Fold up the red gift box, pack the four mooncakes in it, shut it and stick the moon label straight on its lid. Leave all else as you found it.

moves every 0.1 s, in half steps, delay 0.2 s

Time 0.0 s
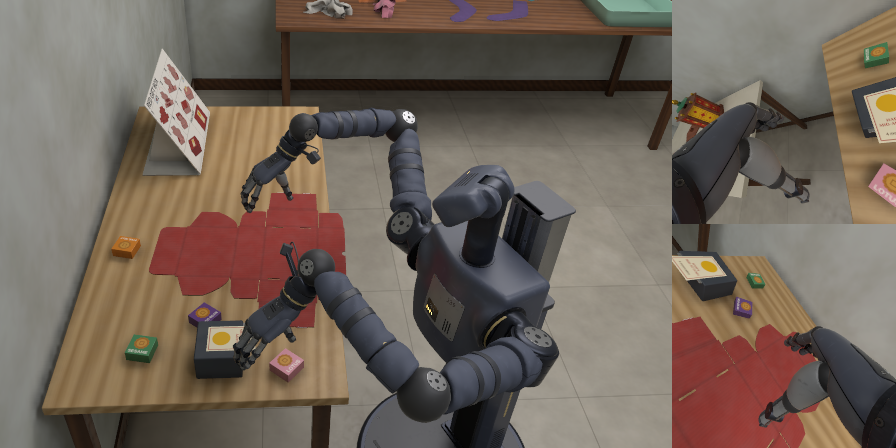C539 R467766603500600500411500454096t515488623i521606624m504606625r487607622l472604602e555734654 L475766478500600500589500546096t515512623i521394624m504394625r487393622l472396602e549740431

hold
R500496500 L500496500
R500488500e500488500 L500488500e500488500
R502476499e500476500 L500476500e500476500
R502466499e500464500 L502466499e500466500
R502456499e500460500 L502458499e500460500
R500448500e497456499 L500448500e499454503
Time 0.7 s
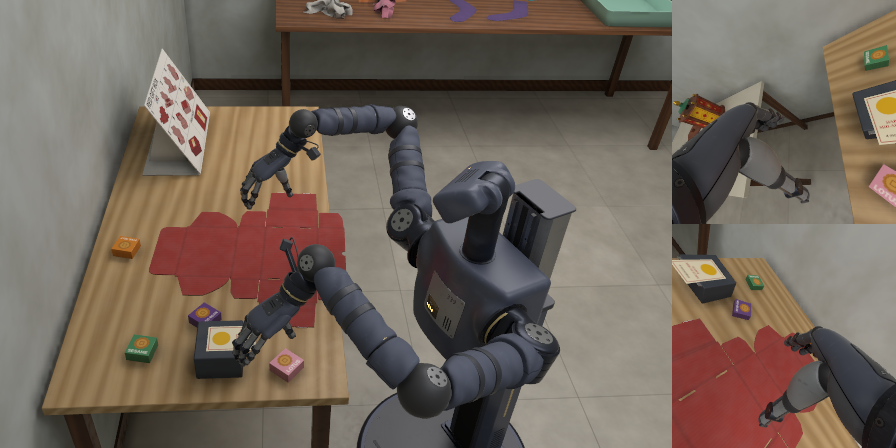C539 R467762603500600500411500454096t515488623i521606624m504606625r487607622l472604602e555732654 L475762478500600500589500546096t515512623i521394624m504394625r487393622l472396602e549737431

R500450500e497456499 L500448500e499454503
R500456500e500458500 L501456502e500456500
R500458500e500458500 L500460500e500458500
R500458500e500458500 L500460500e500458500
R500458500e500458500 L500458500e500458500
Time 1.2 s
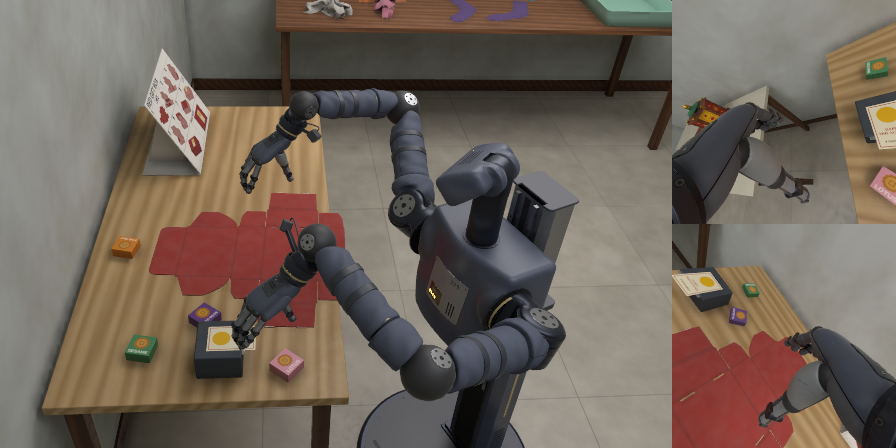C539 R467749603500600500411500454096t515488623i521606624m504606625r487607622l472604602e554720654 L475749478500600500589500546096t515512623i521394624m504394625r487393622l472396602e549726432

R500458500e500458500 L502458499e500458500
R500458500e500458500 L502458499e500458500
R500458500e500458500 L500458500e500458500
R500458500e500458500 L500458500e500458500
R500458500e500458500 L500458500e500458500
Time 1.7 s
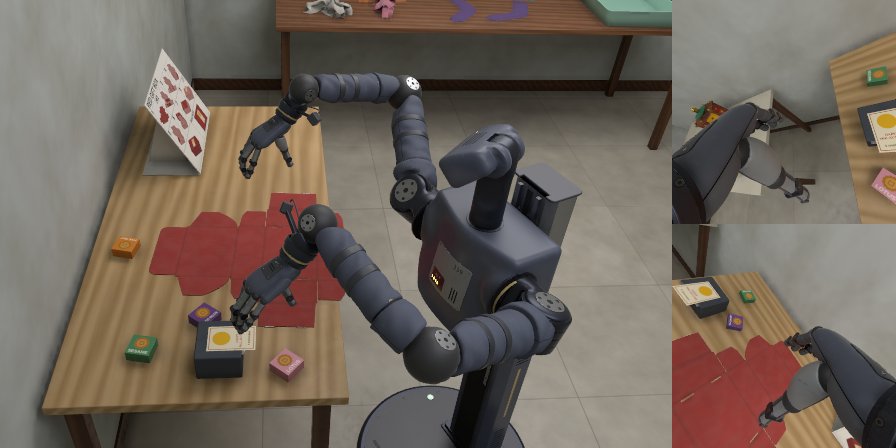C539 R467738603500600500411500454096t515488623i521606624m504606625r487607622l472604602e554709654 L475737478500600500589500546096t515512623i521394624m504394625r487393622l472396602e549714432

R500458500e500458500 L500458500e500458500
R502460499e500458500 L500460500e500460500
R502460499e500460500 L500460500e500460500
R500460500e500460500 L502460499e500460500
R500466500e500460500 L502466499e501462497
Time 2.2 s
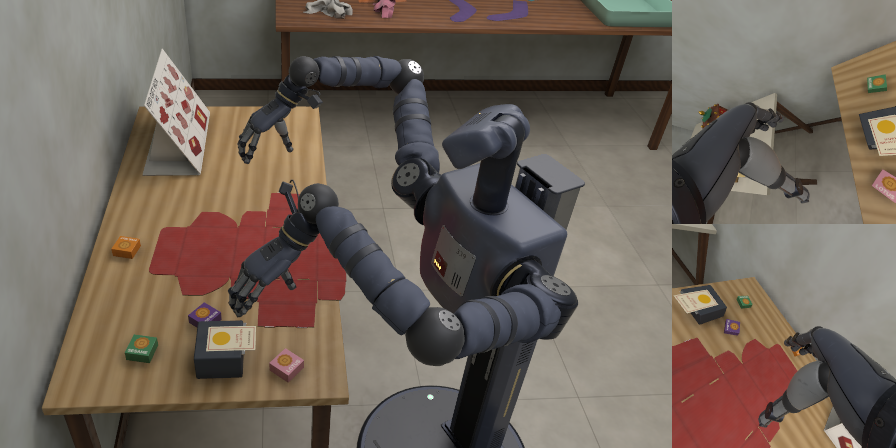C539 R467726603500600500411500454096t515488623i521606624m504606625r487607622l472604602e554697654 L475726478500600500589500546096t515512623i521394624m504394625r487393622l472396602e549703432

R500476500e503466501 L500476500e500470496
R500488500e503482501 L500488500e499484498
hold
hold
hold
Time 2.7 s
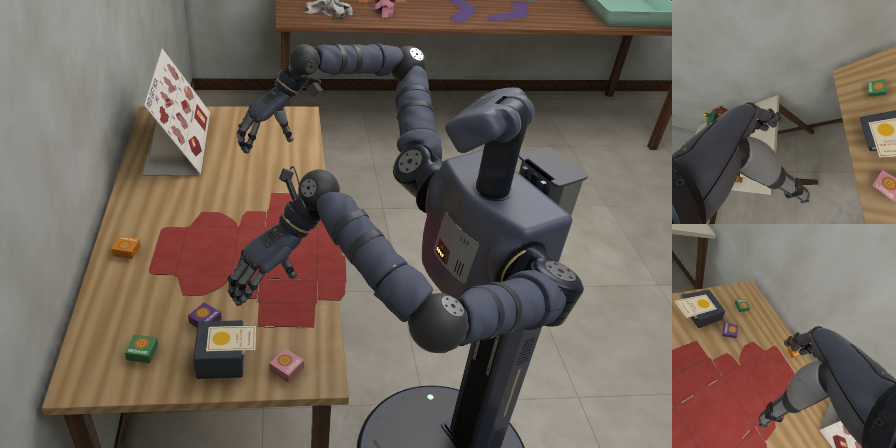C539 R467720603500600500411500454096t515488623i521606624m504606625r487607622l472604602e555688654 L475720478500600500589500546096t515512623i521394624m504394625r487393622l472396602e549694431

hold
hold
B500500503
B500500510
B500500520
L501500497 B500500530
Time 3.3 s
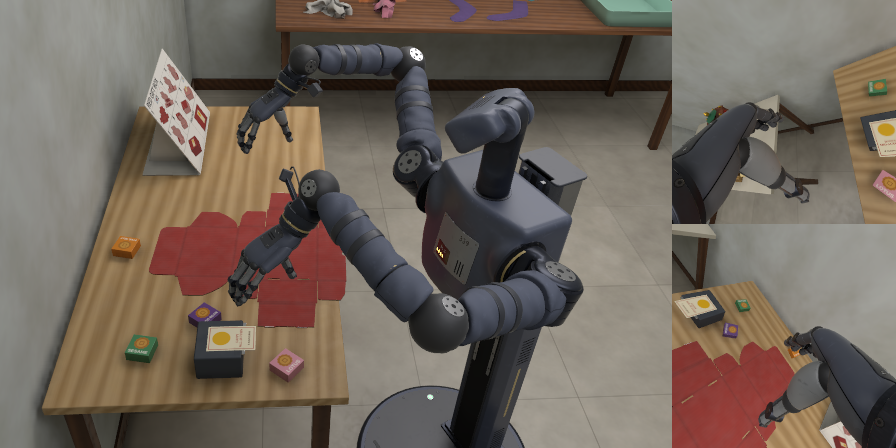C539 R466720602500600500411500454096t515488623i521606624m504606625r487607622l472604602e554688654 L475720477500600500588500547096t515512623i521394624m504394625r487393622l472396602e550694431

R501498494 L501500494 B500500539
B500500547
B500500555
R499500498 B500500561
L502500499 B500500567
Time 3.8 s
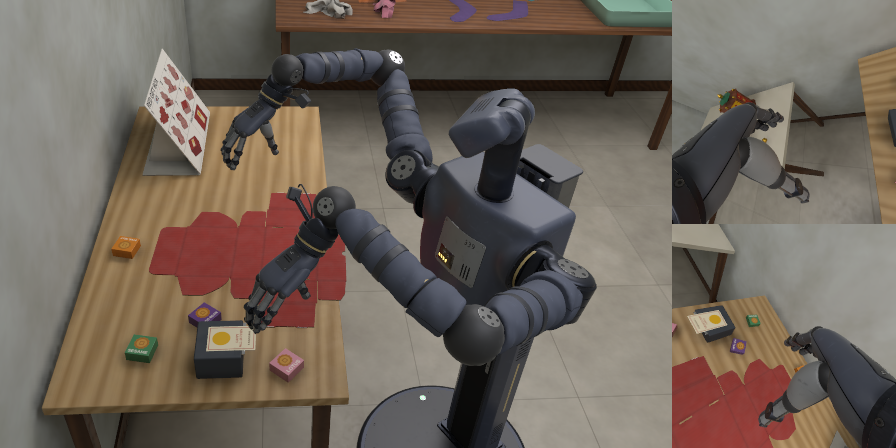C539 R459720582500600500419500442096t515488623i521606624m504606625r487607622l472604602e541688647 L485720460500600500581500558096t515512623i521394624m504394625r487393622l472396602e563694425

B500500572
B500500576
B500500579
R502498499 L502498499 B500500580
B500500581
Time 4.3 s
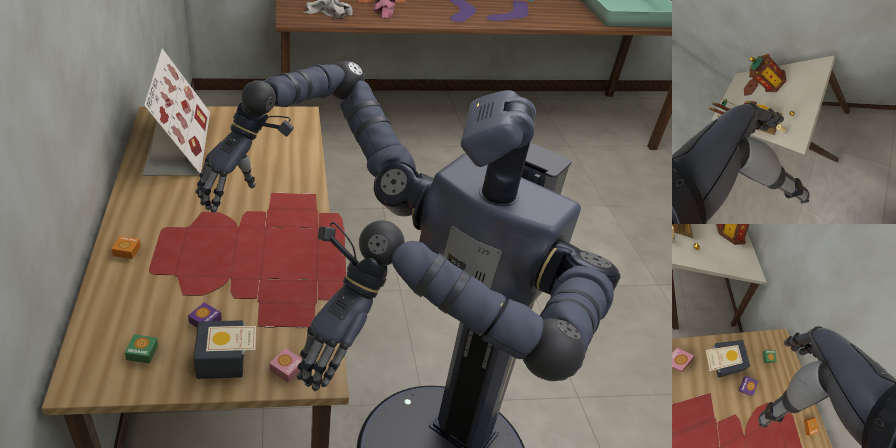C539 R451720543500600500437500422096t515488623i521606624m504606625r487607622l472604602e514688628 L509720432500600500563500578096t515512623i521394624m504394625r487393622l472396602e593694419

B500500581
B500500579
B500500576
B500500572
B500500568
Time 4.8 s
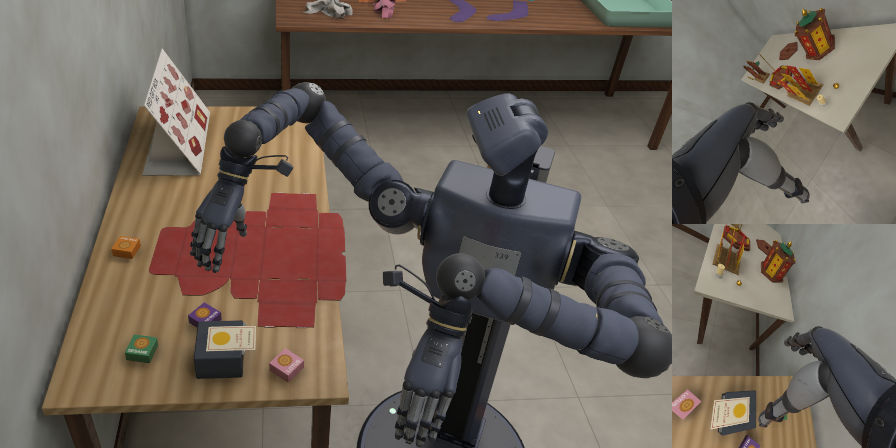C539 R456720497500600500463500407096t515488623i521606624m504606625r487607622l472604602e490688597 L545720409500600500537500593096t515512623i521394624m504394625r487393622l472396602e628694422

B500500562
B500500555
B500500547
R499500503 L498500501 B500500539
B500500530
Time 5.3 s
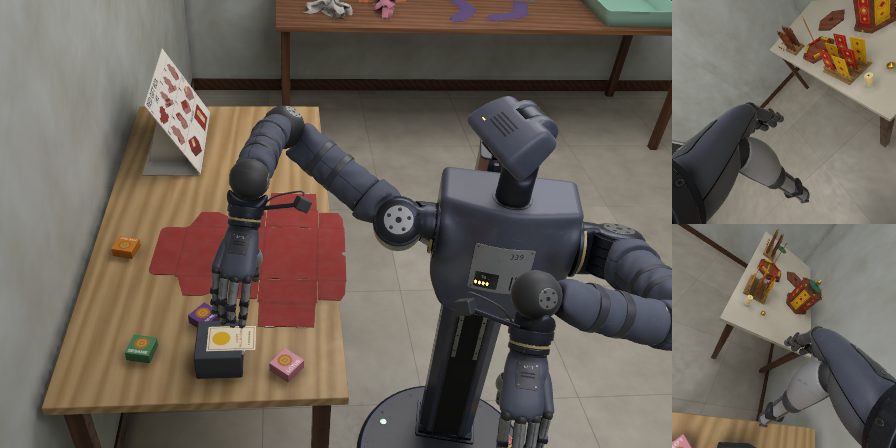C539 R470720464500600500486500401096t515488623i521606624m504606625r487607622l472604602e479688568 L577720399500600500514500599096t515512623i521394624m504394625r487393622l472396602e656694432

L497500502 B500500521
R499500503 B500500511
R498500504 B498500503
B491500500
B481500499
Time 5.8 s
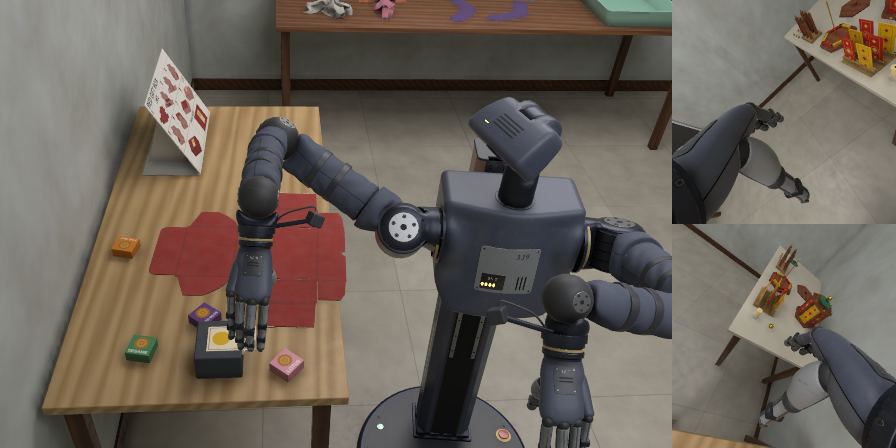C539 R476720454500600500495500400096t515488623i521606624m504606625r487607622l472604602e476688556 L588720398500600500505500600096t515512623i521394624m504394625r487393622l472396602e666694439

L500496507 B471500499
B461500500
B452500500
B445500500
B440500500
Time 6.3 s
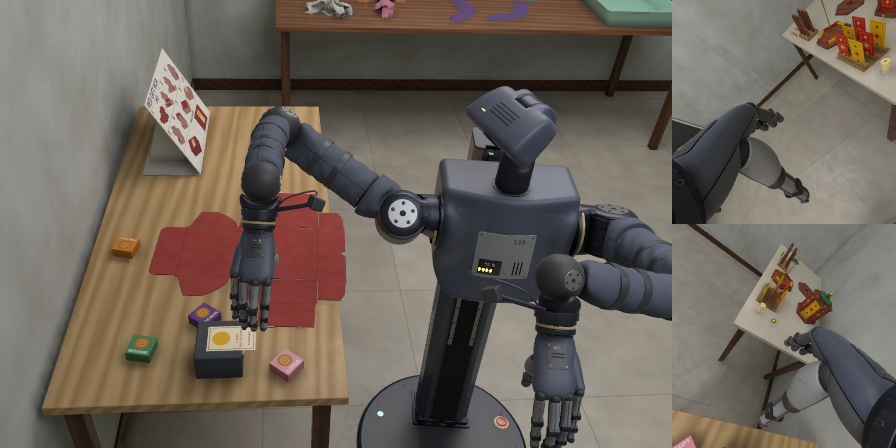C539 R477720468500600501495501400096t515488623i521606624m504606625r487607622l472604602e477688568 L588720412500600500505500600096t515512623i521394624m504394625r487393622l472396602e666694450

B436500500
B433500500
B432500500
B433500501
B436500500
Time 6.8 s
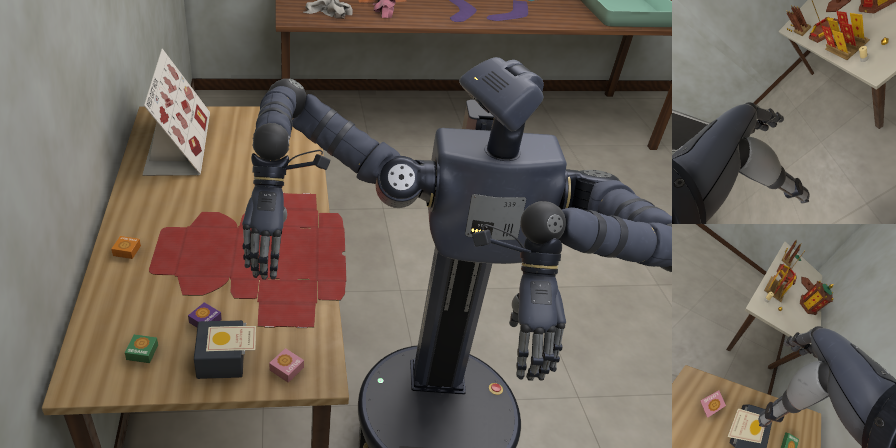C539 R478720503500600500494500400096t515488623i521606624m504606625r487607622l472604602e479688601 L590720447500600500505500600096t515512623i521394624m504394625r487393622l472396602e668694484

B441500500
B447500500
B454500500
B462500500
B471500500
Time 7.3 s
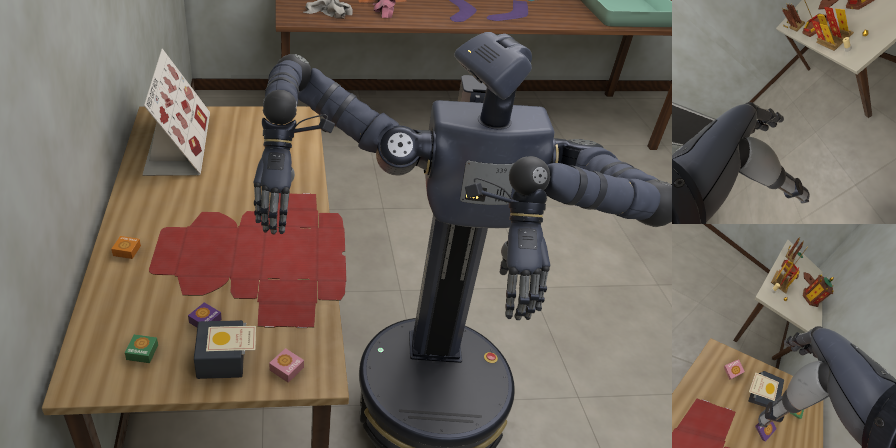C539 R480720536500600500495500400096t515488623i521606624m504606625r487607622l472604602e480688635 L592719480500600500505500600096t515512623i521394624m504394625r487393622l472396602e670694517

B481500500
hold
B499500497
B501500491
B500500482
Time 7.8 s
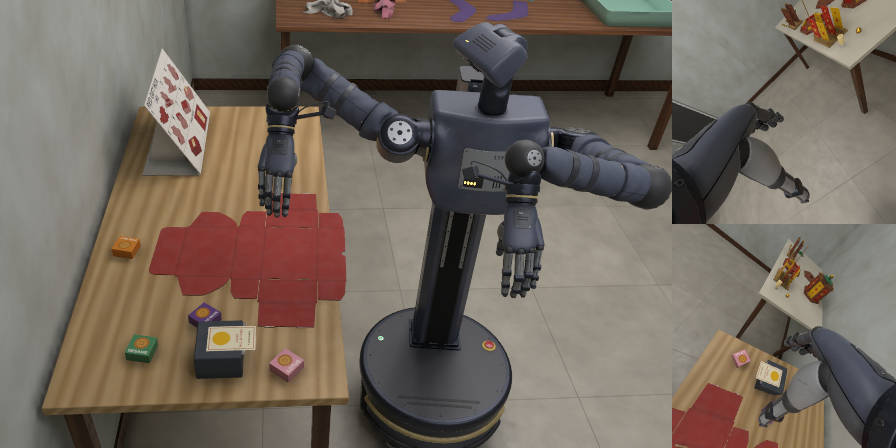C539 R481720548500600500495500400096t515488623i521606624m504606625r487607622l472604602e481688649 L593719491500600500505500600096t515512623i521394624m504394625r487393622l472396602e670694531

B500500474
R498498508 L497496507 B500500467
B500500460
B500500454
B500500448
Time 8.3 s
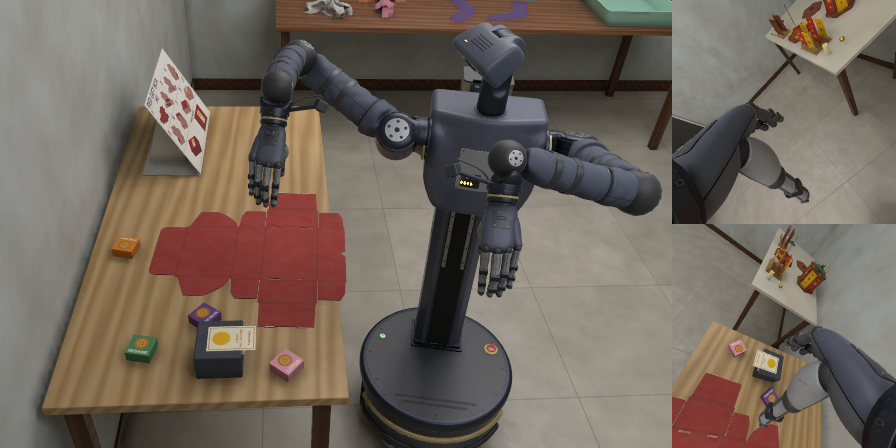C539 R474720558500600500486500401096t515488623i521606624m504606625r487607622l472604602e483688657 L580719492500600500514500599096t515512623i521394624m504394625r487393622l472396602e663694526

B500500442
R499498503 L499500503 B500500437
L498500504 B500500432
R499500503 B500500428
B500500424
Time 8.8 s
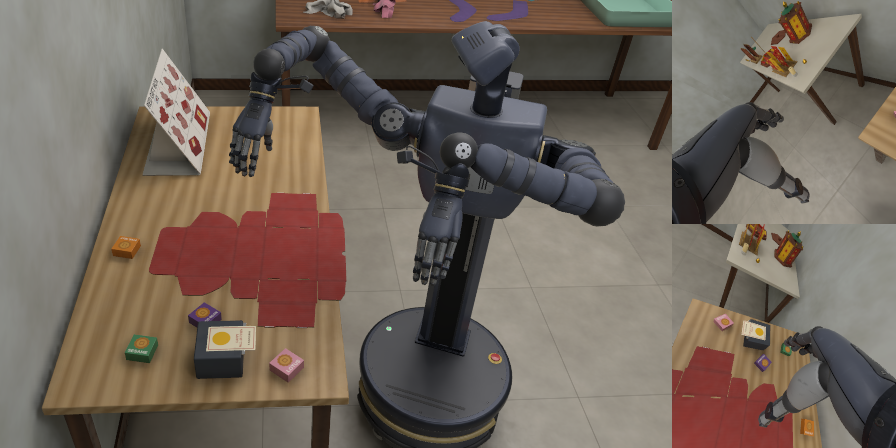C539 R462720588500600500465500406096t515488623i521606624m504606625r487607622l472604602e491688682 L551720501500600500535500594096t515512623i521394624m504394625r487393622l472396602e641694517

B500500422
B500500419
B500500417
B500500416
B500500416
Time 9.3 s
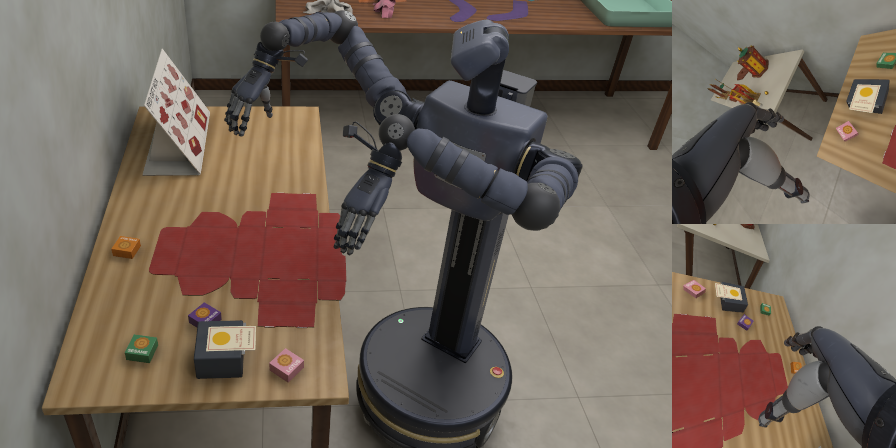C539 R456720632500600500439500421096t515488623i521606624m504606625r487607622l472604602e512688713 L516720522500600500561500579096t515512623i521394624m504394625r487393622l472396602e607694512

B500500417
B500500418
B500500420
B500500422
B500500425
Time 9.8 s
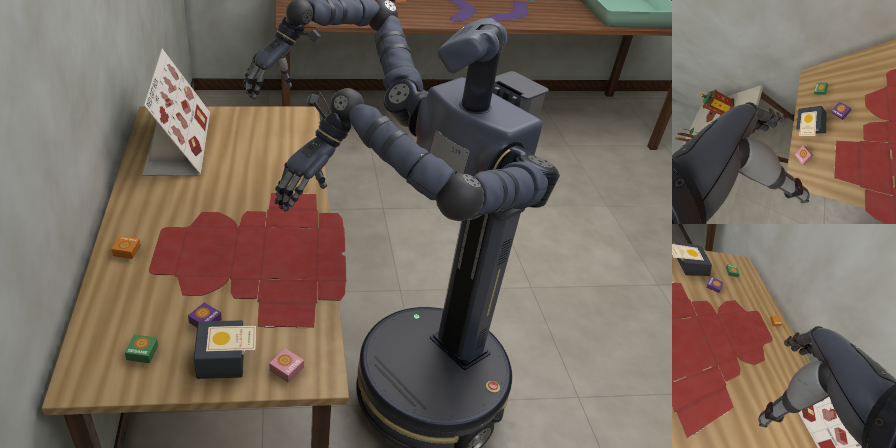C539 R464720678500600500418500443096t515488623i521606624m504606625r487607622l472604602e542688738 L488720555500600500582500557096t515512623i521394624m504394625r487393622l472396602e571694517

B500500429
B500500434
B500500440
B500500445
B500500451
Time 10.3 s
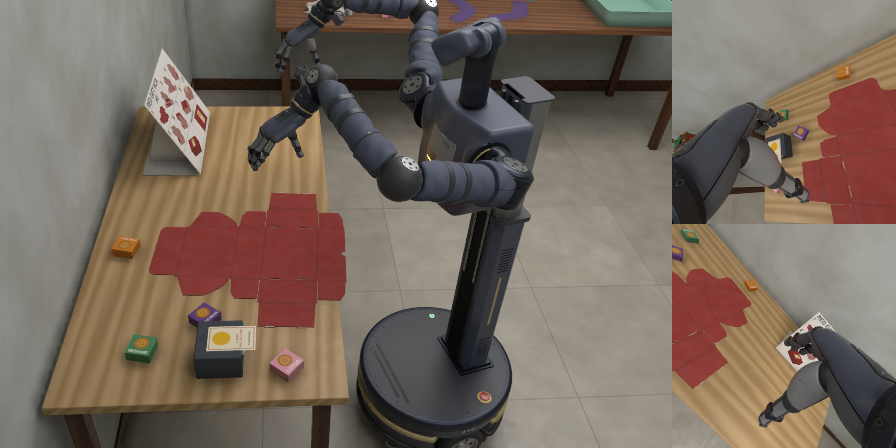C539 R483720714500600500405500468096t515488623i521606624m504606625r487607622l472604602e575688751 L472720590500600500595500533096t515512623i521394624m504394625r487393622l472396602e541694531

R499500498 L501500497 B500500457
B500500464
B500500470
R500498496 B500500478
L501500497 B500500486
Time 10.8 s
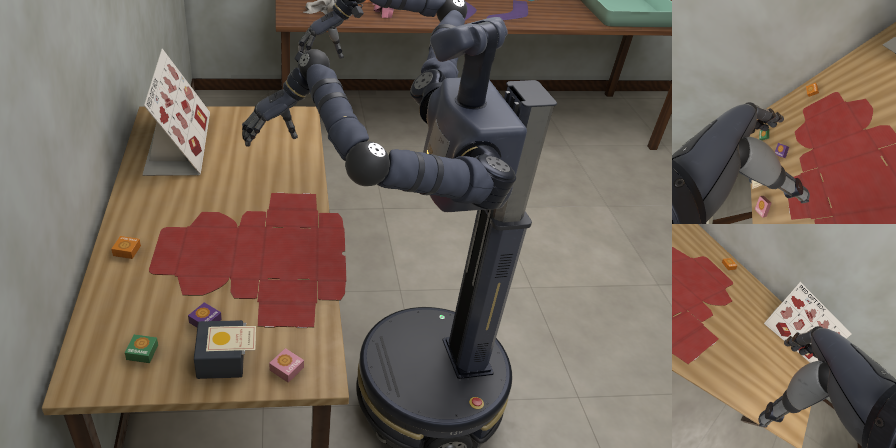C539 R499720734500600500401500484096t515488623i521606624m504606625r487607622l472604602e597688755 L468720612500600500599500516096t515512623i521394624m504394625r487393622l472396602e525694544

R498500497 L500500496 B500500493
hold
hold
hold
hold
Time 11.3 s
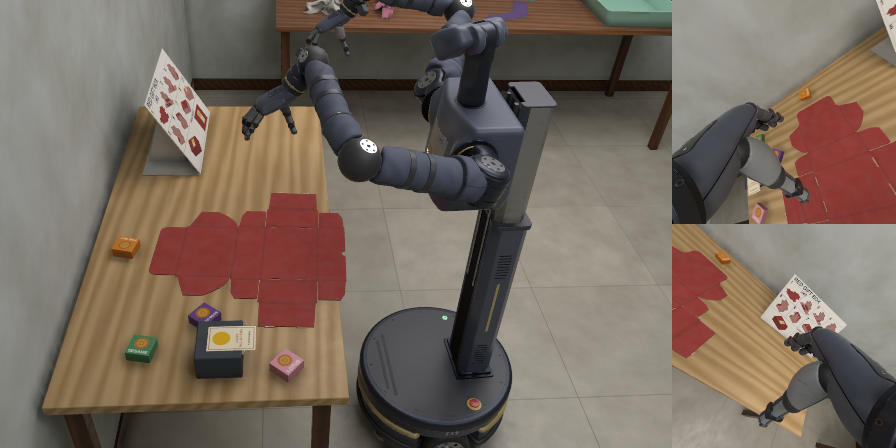C539 R503720737500600500401500488096t515488623i521606624m504606625r487607622l472604602e603688755 L467720617500600500599500513096t515512623i521394624m504394625r487393622l472396602e521694548

Lt501500500i500499500
Lt524485503i501491496m500495499r500499500
Lt552455494i503480490m500483497r499490497l499497498
Lt556427475i505465476m500470490r497479491l496495496
Lt527413457i505469475m500464481r496475486l491488490
Lt492429459i503484485m500473482r496476482l489482483
Li501495494r498485487
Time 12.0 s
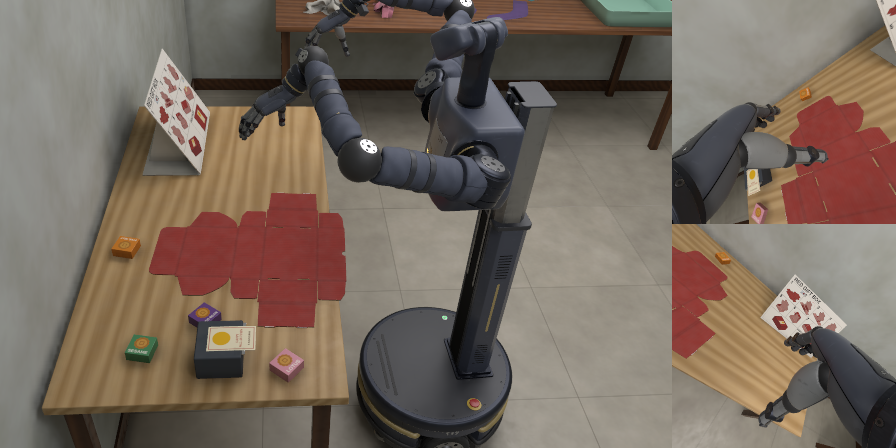C539 R502720737500600500401500488096t515488623i521606624m504606625r487607622l472604602e603688755 L467720617500600500599500513081t568470617i524373613m504375622r486382618l471394601e521694548

Lt484484492i500498497m501494494r499491491l496493492
Lt490494498i500499499l499497497
Rt502501500i500501500 Lt494496498l500498497
Rt524515503i501509496m500505499r500501500 Lr500499499
Rt552545494i502520490m500517497r499510496l499503498 Li500499499l500500499
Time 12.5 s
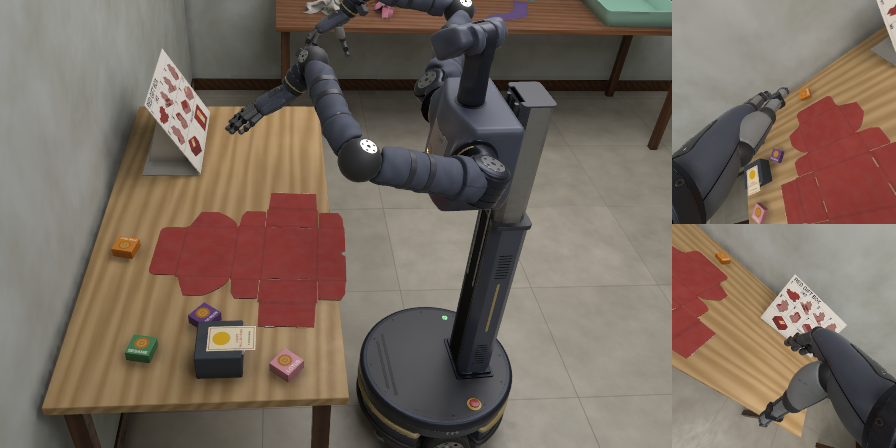C539 R502720737500600500401500488096t515488623i521606624m504606625r487607622l472604602e603688755 L467720617500600500599500513032t559398576i527356596m505347602r482356599l460379587e521694548

Rt556573475i505535476m500530490r498521491l496505496 Lt501500500i500499498
Rt526587457i505531475m500536481r496525487l491512490
Rt491571459i503516485m501527482r496524483l489518483 Lt499500500
Ri501505494 Lt497499500i500499498
Rt484516491i500502497m500505494r499510490l496507492 Lt496499500i500499498
